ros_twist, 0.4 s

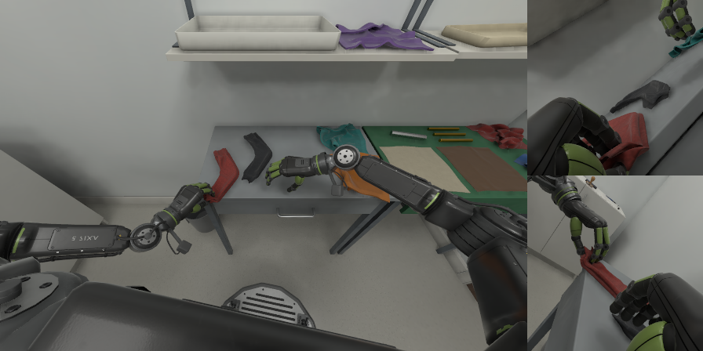R 456 23 831, 0 37 -93, 0 93 37, 62, tips 15 8 124, 21 85 126, 4 85 125, -13 86 121, -28 88 109. L 397 260 780, 61 -20 -76, -72 25 -65, 3, tips 16 -41 122, 21 -58 124, 4 -60 124, -13 -58 122, -28 -60 110. Base. Head 10 50. Camera 97 15 1305, 63 11 -77, 17 -98 0

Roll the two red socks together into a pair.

right_twist: {linear: {x: 0.000, y: 0.000, z: 0.000}, angular: {x: 0.00, y: 0.00, z: 0.00}}
right_gripper: {position: 0.062}
right_thumb: {thumb_x: 0.000, thumb_y: 0.000, thumb_z: 0.000}
right_index: {index_x: 0.000, index_y: 0.000, index_z: 0.000}
right_middle: {middle_x: 0.000, middle_y: 0.000, middle_z: 0.000}
right_ring: {ring_x: 0.000, ring_y: 0.000, ring_z: 0.000}
right_little: {little_x: 0.000, little_y: 0.000, little_z: 0.000}
left_twist: {linear: {x: 0.000, y: 0.000, z: 0.001}, angular: {x: 0.06, y: 0.18, z: 0.00}}
left_gripper: {position: 0.004}
left_thumb: {thumb_x: -0.001, thumb_y: 0.013, thumb_z: 0.007}
left_index: {index_x: 0.001, index_y: -0.007, index_z: 0.005}
left_middle: {middle_x: 0.000, middle_y: 0.000, middle_z: 0.000}
left_ring: {ring_x: 0.000, ring_y: 0.005, ring_z: 0.000}
left_little: {little_x: 0.000, little_y: 0.005, little_z: 0.000}
cmd_vel: {linear: {x: 0.000, y: 0.000}, angular: {z: 0.000}}
head: {pan: 0.00, tilt: 0.00}
